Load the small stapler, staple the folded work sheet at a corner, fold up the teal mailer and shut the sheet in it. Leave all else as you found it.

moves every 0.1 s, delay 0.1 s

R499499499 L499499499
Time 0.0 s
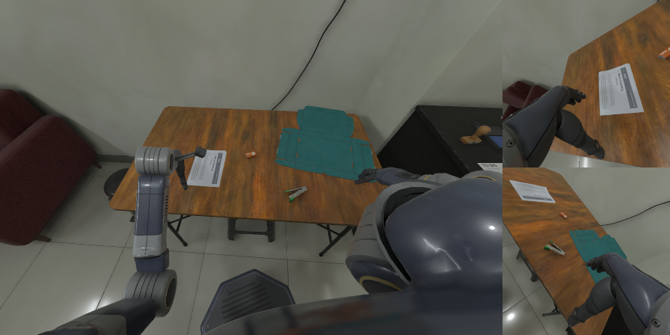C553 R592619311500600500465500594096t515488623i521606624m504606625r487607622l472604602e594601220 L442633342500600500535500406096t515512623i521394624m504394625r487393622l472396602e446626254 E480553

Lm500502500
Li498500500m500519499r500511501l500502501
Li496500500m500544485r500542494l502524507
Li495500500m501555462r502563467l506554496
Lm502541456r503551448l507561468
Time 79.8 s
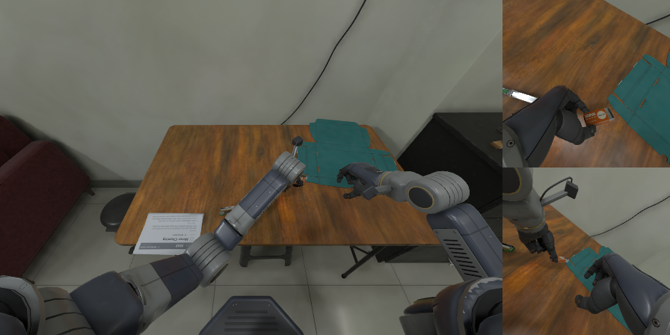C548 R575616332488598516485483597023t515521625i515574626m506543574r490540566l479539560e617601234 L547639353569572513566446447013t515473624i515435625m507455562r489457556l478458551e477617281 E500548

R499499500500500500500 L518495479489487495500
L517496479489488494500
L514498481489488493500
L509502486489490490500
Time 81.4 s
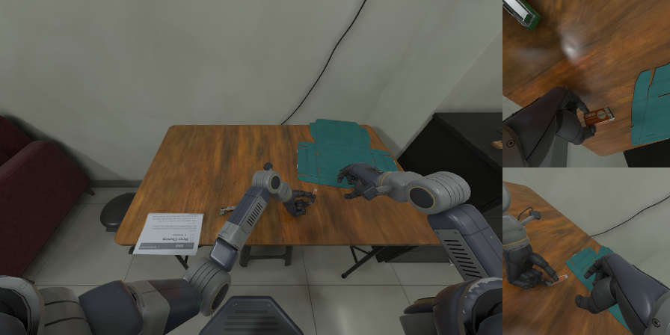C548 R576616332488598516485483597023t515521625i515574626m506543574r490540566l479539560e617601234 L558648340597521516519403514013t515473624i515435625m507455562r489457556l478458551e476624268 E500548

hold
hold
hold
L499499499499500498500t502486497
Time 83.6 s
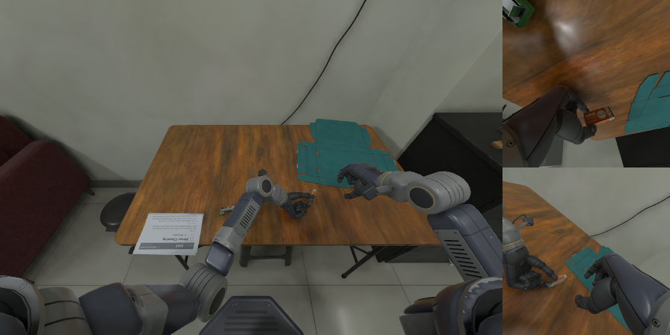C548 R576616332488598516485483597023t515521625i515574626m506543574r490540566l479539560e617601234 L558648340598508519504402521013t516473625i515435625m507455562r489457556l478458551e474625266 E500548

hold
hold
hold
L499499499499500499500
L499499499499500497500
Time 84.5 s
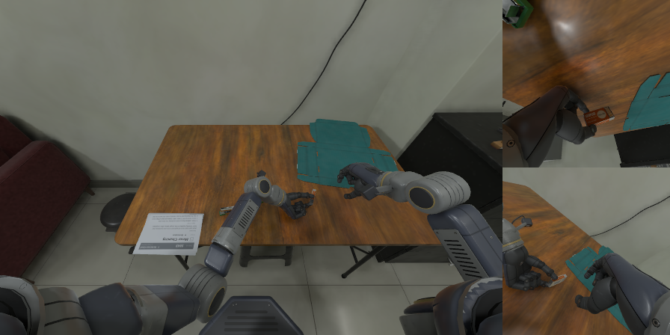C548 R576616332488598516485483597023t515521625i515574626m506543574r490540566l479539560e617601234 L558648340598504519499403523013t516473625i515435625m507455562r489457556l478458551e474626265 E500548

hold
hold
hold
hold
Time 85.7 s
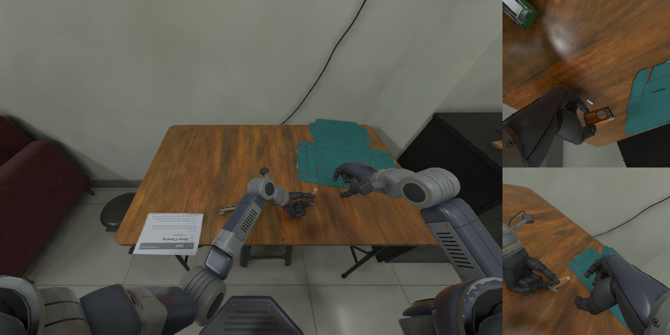C548 R573619336485598513484485598027t515518625i515576626m506543574r490540566l479539560e617601238 L558647339597512519511401506013t516473624i515435625m507455562r489457556l478458551e473627264 E500548

R491507511497500504500 L500494499515500511500
R491507512497499503500 L500494498515499511500
R491508512497499503500 L500494498514498511500
R491508512498499504500 L500494498514497511500
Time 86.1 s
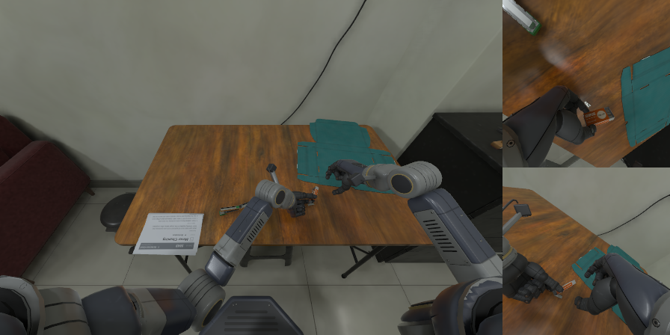C548 R570622341480598508484488598027t515518625i515576626m506543574r490540566l479539560e617602245 L558645339594524523528405484013t516473624i515435625m507455562r489457556l478458551e473627262 E500548

R491508512498499504500 L501494498514497511500
R490507512497499503500e499498515 L501493498514497512500
R490508512497499503500e499497516 L501494498515497512500
R491508512497499504500 L501494498515497511500
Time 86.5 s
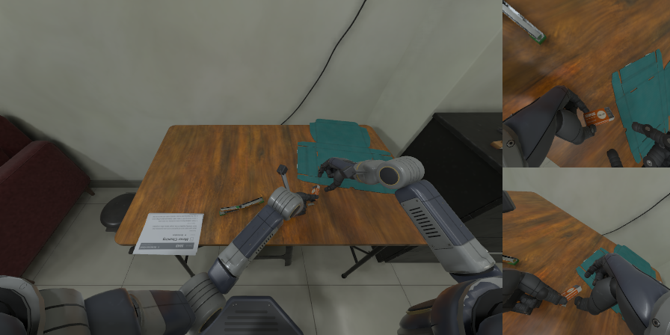C548 R565627347474597503483492598027t515518625i515576626m506543574r490540566l479539560e616602253 L558643339587536534547420464013t516473624i515435625m507455562r489457556l478458551e474628260 E500548

R491508512498499504500 L500495498514497511500
R491508512498499503500 L500495499514497511500
R490508512497499503500 L497496503514500512500
R490508512497500503500 L492496508512503512500
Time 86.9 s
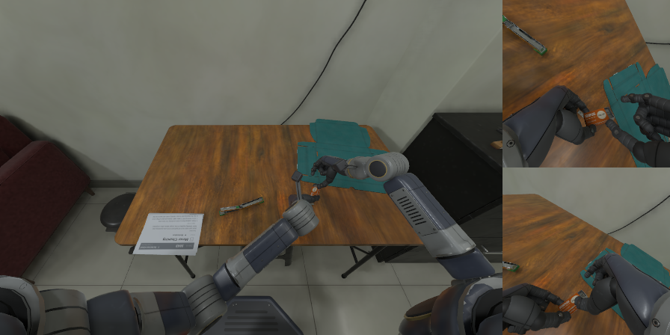C548 R561631353469595498481496598027t515518625i515576626m506543574r490540566l479539560e614602260 L558641340579541546561439450013t515473624i515435625m507455562r489457556l478458551e475627259 E500548

R491508512498500504500 L484497517509507512500
R491508512498499504500 L478499524507511511500
R490508512497499503500 L476500527506514511500
R490508512497499503500 L475500526505514511500
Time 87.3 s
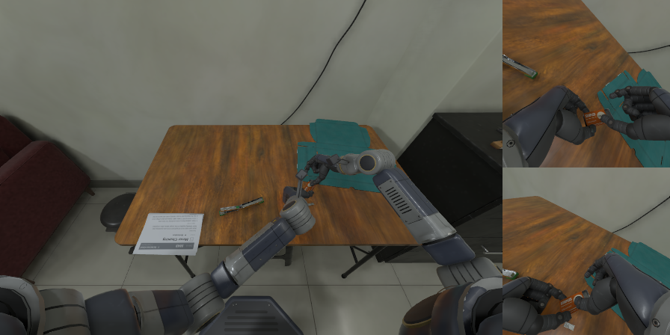C548 R557634358463593494480499598026t516518625i515576626m506543574r490540566l479539560e611602266 L551641348576549541563458434013t514473624i515435625m507455562r489457556l478458551e471628262 E500548

R491508512498499504500 L475499526505513511500
R491508512498499504500 L476499526505514511500t502484496i502515495
R491507512497499503500 L477499526505514512500t502486497i502514496
R491508512497499503500 L476500526505513512500t503483495i503517494
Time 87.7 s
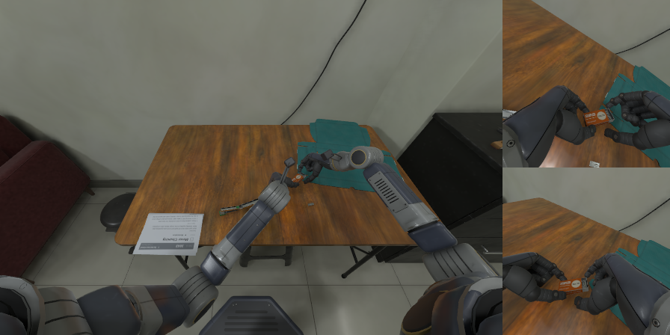C548 R553638364458590489479502598027t515518625i515577626m506543574r490540566l479539560e607602273 L540641360575560529553473419013t514473624i515435625m507455562r489457556l478458551e467627266 E500548

R491508512497499504500e493497515 L476499527505513511500t505479494i504520493
R490508512498499504500i501497500 L477499526505514511500t505476492i504522492e490493521
R490508512498499503500i500499500 L477499526505514512500t503478493i503520493e490492522
R491508512497500503500 L476501526505514512500t502482495i501517494
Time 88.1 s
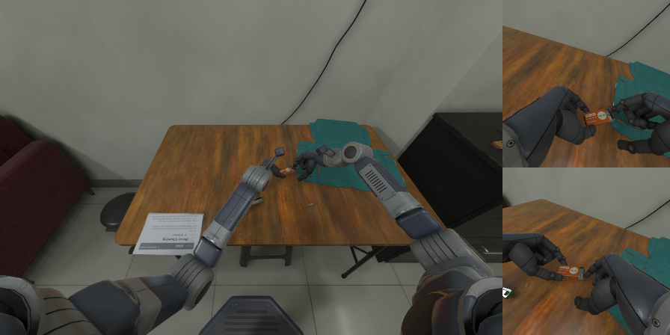C548 R550642369454587484477505597027t515518625i515576626m506543574r490540566l479539560e605601277 L532641370569569520540486409013t516473624i516436625m507455562r489457556l478458551e465626272 E500548

R491508512497500503500 L478503524505514511500t502485496i501515495
R491507511498499503500 L480506522505512510500t502486496i502513496
R492507510498499503500 L487516514503508507500
R493506509498499503500 L494525506502504503500
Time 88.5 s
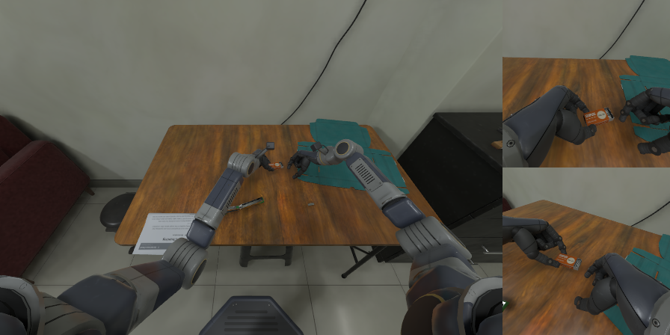C548 R545646375449584479475509596027t515518625i515576626m506543574r490540566l479539560e598601286 L521644382559580511521499402013t516473624i515435625m507455562r489457556l478458551e461621281 E500548

R493505507498499503500 L498523501
R494504507499500502500 L499516499
R494504506499500501500 L499511498
R495503505499500502500 L499509498
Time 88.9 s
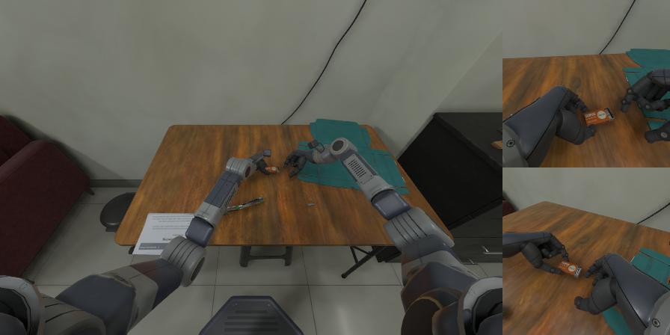C548 R543648379446581477474510596027t515518625i515576626m506543574r490540566l479539560e594600290 L520654383558581511518500402013t516473624i515435625m507455562r489457556l478458551e460622280 E500548

R497502502 L500505499
R499500500500500500500
hold
hold
R499499499
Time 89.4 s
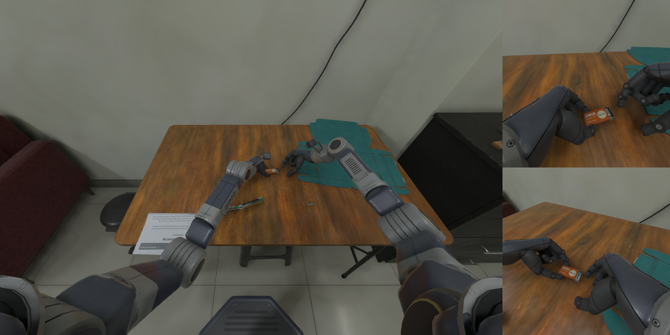C548 R542649380445580476473511596027t515518625i515576626m506543574r490540566l479539560e592600291 L520656383558581511518500402013t517473624i515435625m507455562r489457556l478458551e461622280 E500548

R499500499
R497507499
R495514499
R493514498500499500500
R492510497
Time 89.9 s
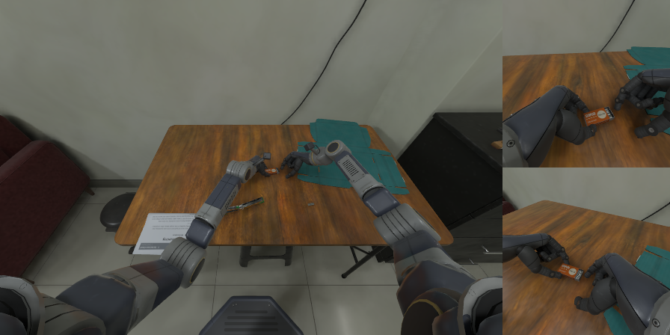C548 R541653380445580475473511596027t515518625i515576626m506543574r490540566l479539560e591601291 L520656383558581511518500402013t517473624i515435625m507455562r489457556l478458551e461622280 E500548

R492505497
R492501497
R490501497
R490501496 Lt500485496i502515495
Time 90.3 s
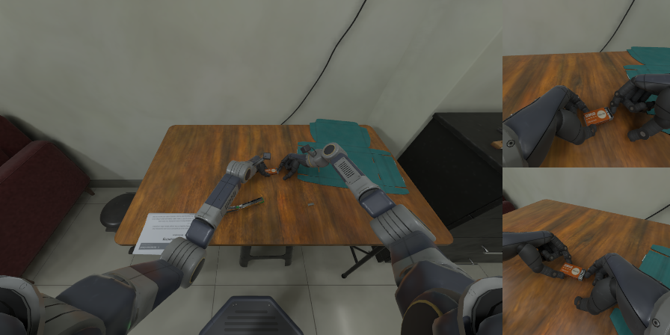C548 R537655380445580476473510596026t515518625i515575625m506543574r490540566l479539560e589602292 L520656383558581511518500402013t517473624i515435625m507455562r489457556l478458551e460622280 E500548

R493501496 Lt501482495i503518494
Lt501478494i504521493
Ri501502500 Lt501475492i504524491
Lt502473490i504527489
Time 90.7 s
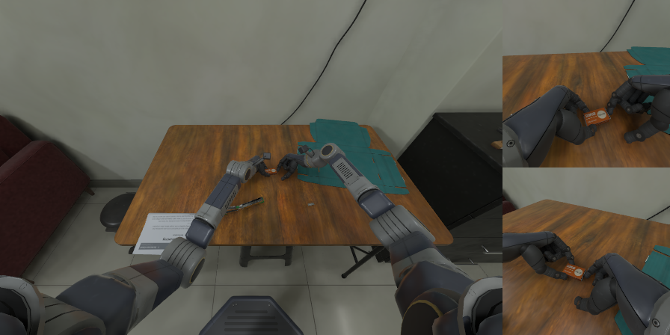C548 R536655379445580476473510596026t515518625i515575625m506543574r490540566l479539560e589603291 L520656383558581511519500402012t516473624i516435625m507455562r489457556l478458551e460622280 E500548

Lt502470489i504529487
R498501498 Lt501482495i503518494
R499500499 Lt500497499i500503499
R501500499i500502501 Lt500502500i500499500
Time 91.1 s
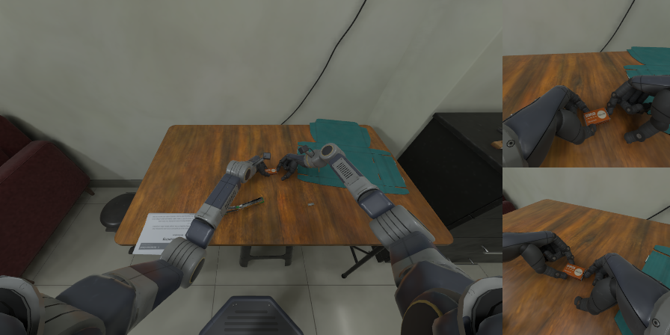C548 R536655379445580476473511596027t515518625i516575625m506543574r490540566l479539560e589603292 L520656383558581511519500402013t516473624i515435625m507455562r489457556l478458551e461622280 E500548

R503499499 Lt500503500i500498500
R503499499 Lt500503500i500497500
Ri499502500 Lt500506500i500494500m500501502r500501501l500501501
Lt499508500i500491500m500502506
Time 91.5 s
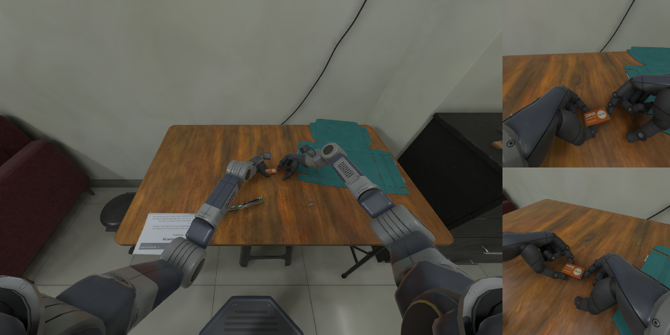C548 R537655379445580475472511595027t515518625i516576626m506543574r490540566l479539560e589602292 L520656383558581511518500402018t516477624i515431625m507455563r489457556l478458551e461622280 E500548

Lt499508500i500491500m500501508r500502506l501502505
Lt498506500i500493500m500501507r500501504l501501504
R501495499e503495502 L499494499t498504500i500499500m500500506r500502507l501502504
R502484499i499500499 L499481499i500502500l501502503
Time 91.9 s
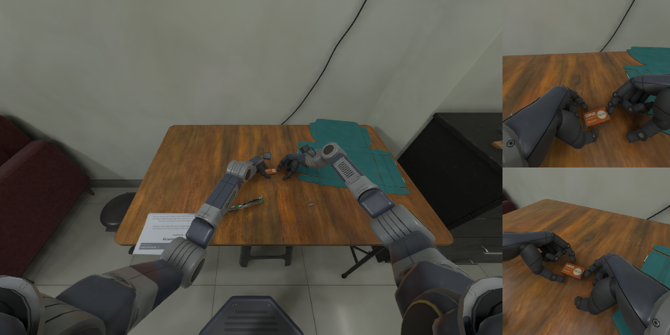C548 R538654379446580475472511595028t515518625i515577626m506543574r490540566l479539560e590602292 L520655383558581511518500402030t515484624i515422625m507457571r490459562l478461556e461622280 E500548

R502473500 L499471499t500499500l501501503
R502472499i500499500 L499468499t500497500m500500501r500500502
R502477499i500499500 L499473499
R501488499 L499486499l500499501
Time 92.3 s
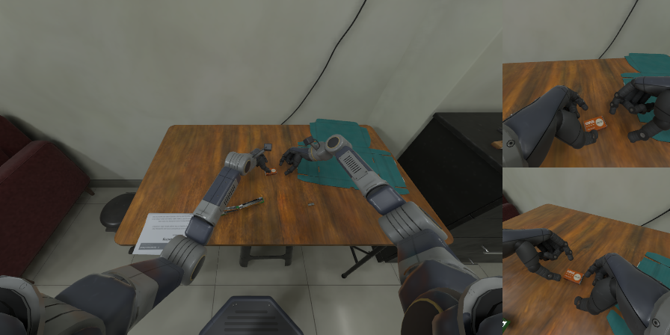C548 R539645379445580475472511596027t515518625i515577625m506543574r490540566l479539560e593599292 L520644383558581511519500402027t515483624i515424625m507457574r490460565l479462558e461621281 E500548

R499496499i500499500 Lt500499500
L500500500
hold
hold
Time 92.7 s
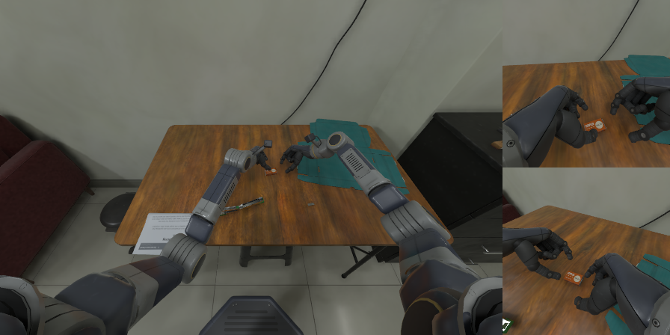C548 R539643379445580475472511595027t515518625i515576625m506543574r490540566l479539560e594598292 L520642383558581511518500402026t515482624i515424625m507457574r490460566l479461559e461621282 E500548

hold
R499509499 L499512498
R498518499 L499525498
R497521498 L499525498500499500500
R497520498 L499519499
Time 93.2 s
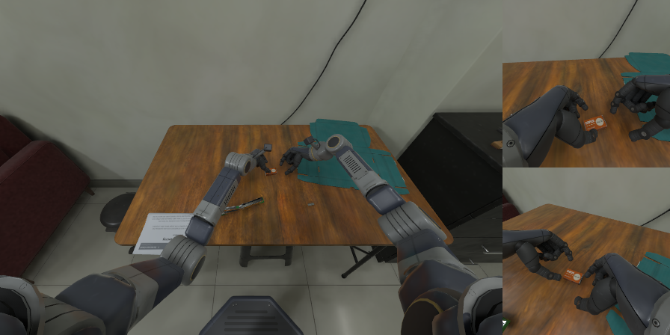C548 R539647379445580475472511595027t515518625i515576625m506543574r490540566l479539560e592600292 L520648383558581511518500402026t515482624i515424625m507457574r490460566l479461559e461621281 E500548

R497517498e494502502 L500515499
R496513498 L500512499
R497506499 L499507499
hold
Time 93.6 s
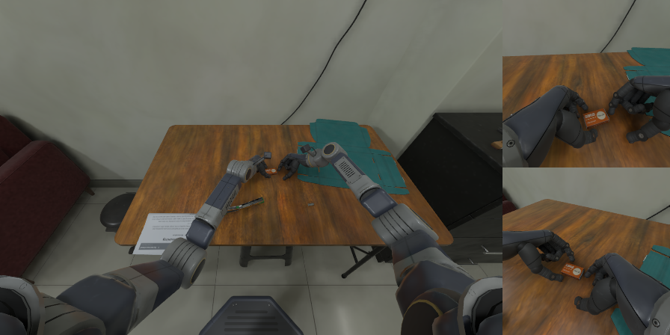C548 R538655379445580475472511596027t515518625i515575625m506543574r490540566l479539560e590602292 L520656382558581512519500402026t515482624i515424625m507457574r490460566l479461559e461622280 E500548

hold
hold
Lt500496500i500504500
hold
Ri500501501 Li499504500
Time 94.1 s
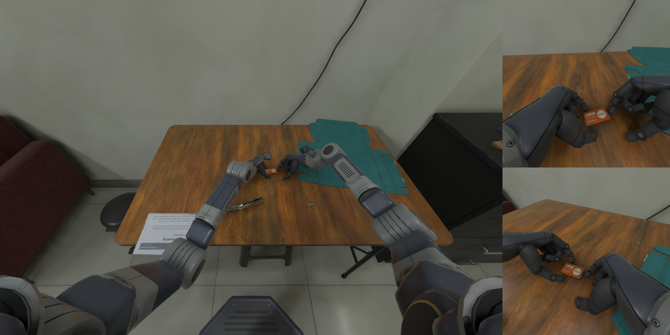C548 R537655379445580476473510596027t515518625i515575625m506543574r490540566l479539560e590602292 L520656383558581511519500402024t516481624i515426625m507457574r490460566l479461559e461622280 E500548

Lt499496500i500504500
Lt499496500i500504500
Ri500502500 Lt499496500i500504500
Lt499496500i500504500
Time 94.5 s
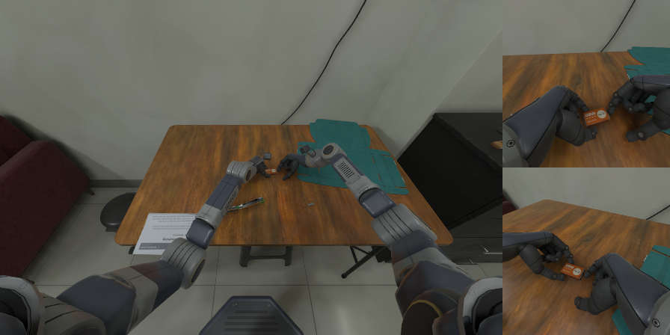C548 R537655380445580476473510596027t515518625i515575626m506543574r490540566l479539560e590602292 L520656383558581511519500402017t516477624i515431625m507457574r490460566l479461559e461622280 E500548

Ri499502500 Lt499495500i500504500
Ri499502500 Lt499495500i500505500
Lt499498499i500502499
Lt499494498i501506498m500500499r500500499l500500499
Lt500489497i502510497m500500497r500500497l501500497
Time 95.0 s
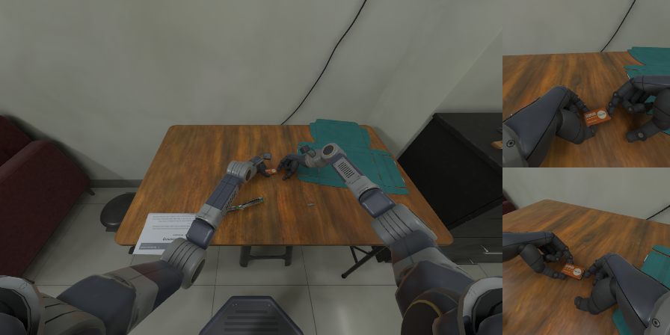C548 R537655379445580476473510596027t515518625i515575625m506543574r490540566l479539560e590602292 L520656383558581512519500402014t516475624i515434625m507457574r490460566l479461559e461622280 E500548

Lt499493499i501506499
Ri499503500 Lt499495499i500504499m500500497r500500497
Lm500500497r500500497l500500498
Lm500500497
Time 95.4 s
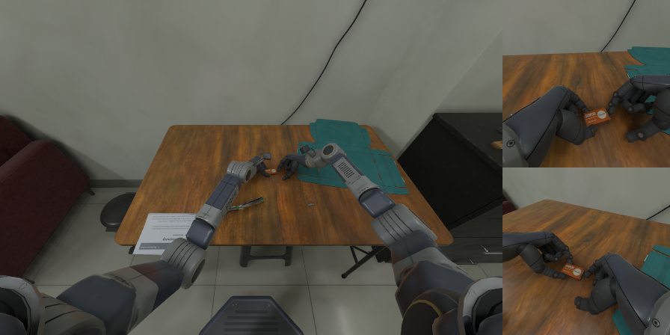C548 R537655379445580476472510596027t515518625i515575625m506543574r490540566l479539560e590602292 L520656383558581512519500402013t516474624i515434625m507457570r490460562l479461556e461622280 E500548

Lm500500497r500499498l500499498
hold
hold
R496501499499496499500 Lm500499499r500499499l500499499
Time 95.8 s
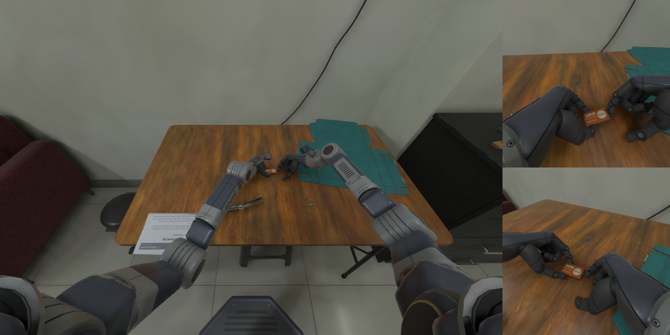C548 R537655379445580476472510596027t515518625i515575625m506543574r490540566l479539560e590602292 L520656383558581512519500402013t516474624i515434625m507457567r490459560l479460554e461622280 E500548

R493501499499493499500i499503500
R493501498500495500500
R496501498500498500500 Lt500494499i501505499r500499499
Lt500495499
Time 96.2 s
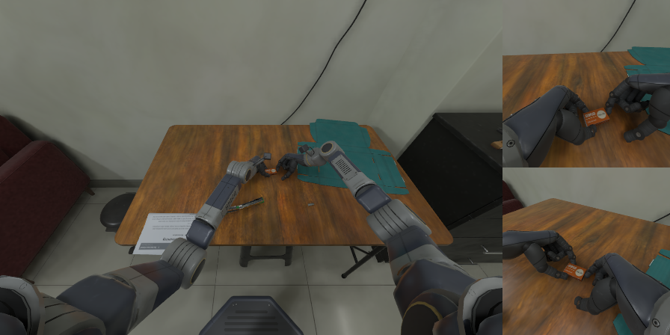C548 R536655380447580472467510594027t515518625i515576625m506543574r490540566l479539560e587601294 L520656383558581512519500402014t516474624i515434625m507456566r490458559l478459553e461622280 E500548

hold
Lt500496499i501504499
R500501498 Lt500499500i500501500
R503500499i500503501 Lt500501500i500499500
R505500500 Lt500502500i500498500
R505500500 Lt500504500i500497500
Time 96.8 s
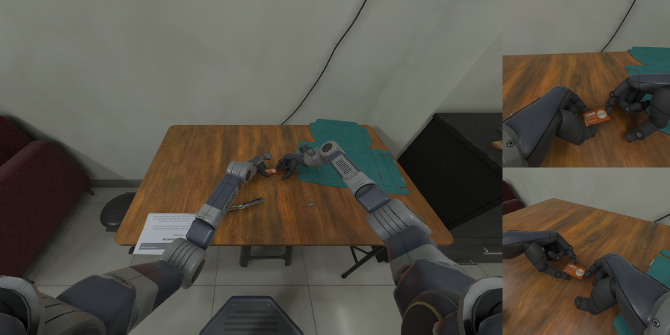C548 R537655380447580472466510593027t515518625i515577626m506543574r490540566l479539560e587600295 L520656383558581512519500402015t516475624i515433625m507456566r490458559l478459553e461622280 E500548

Lt500505500i500496500
R502500499 Lt499507500i500494500m500501504r500502503l500500502
Ri499501500 Lt499507500i500494500m499501505l500500503
Ri499500500 Lt498506500m499500506r500502504l501502505
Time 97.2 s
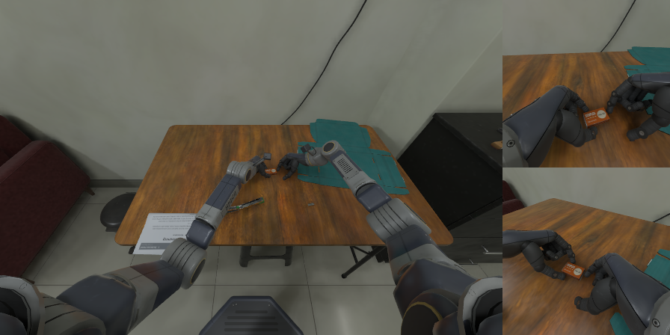C548 R538655380447580472466510593028t515518625i515577626m506543574r490540566l479539560e587600295 L520656383558581512519500402023t516480624i515427625m507456568r490459560l478459554e461622280 E500548

R501498499 L500497499m500500504r500501503l501502503
R502488499i499500499 L500485499m500500503r500500502l501501503
R503476500i499499499 L500473499t500499500r500500502l500500502
R503471500i500499500 L499468499t500498500
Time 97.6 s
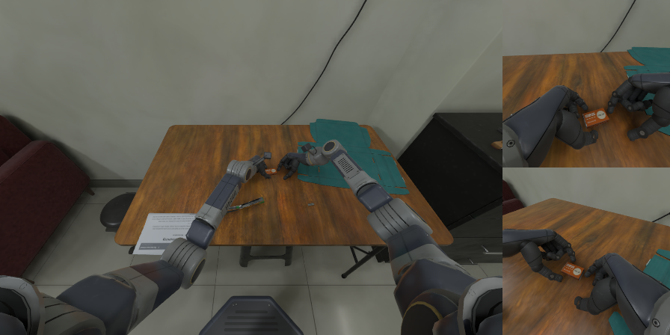C548 R538653380447580472466511593028t515518625i515577626m506543574r490540566l479539560e588600294 L520654382558581511519500402029t515485624i515425625m506457573r490460564l479461558e461622280 E500548

R503474499 L499470499t500497500r500500502
R501484499 L499482499
L499494499
R499499499i500499500
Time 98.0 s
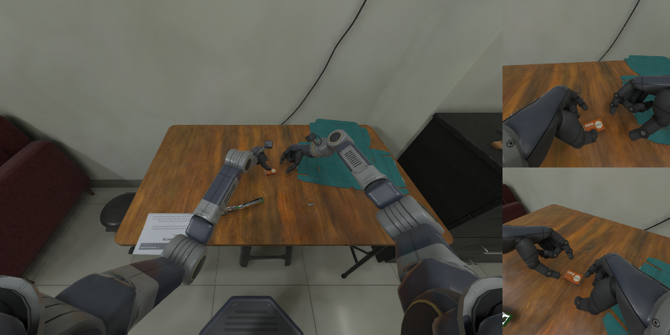C548 R540643380447580472466511594027t515518625i515577626m506543574r490540566l479539560e592597294 L520642382558581512519500402026t515482624i515424625m506457574r490460566l479461560e461621282 E500548

hold
hold
Lt500503501i499496501
Lt500512502i499486502
Lt500522501i500480501
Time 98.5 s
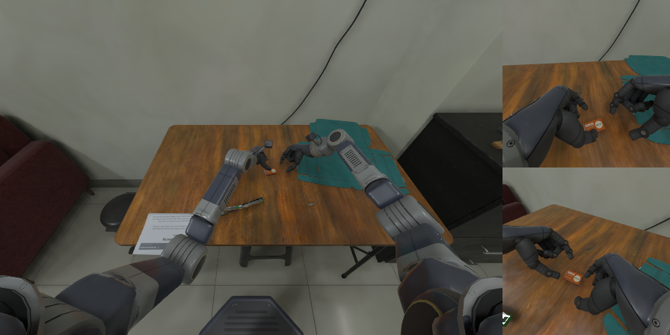C548 R540643380447580472466511593027t515518625i515576626m506543574r490540566l479539560e592597294 L520642382558581512519500402033t515486625i515419627m506457574r490460566l479461560e461621282 E500548

Lt501524498i501476497
Lt501519497i501483497
Lt500510497
hold
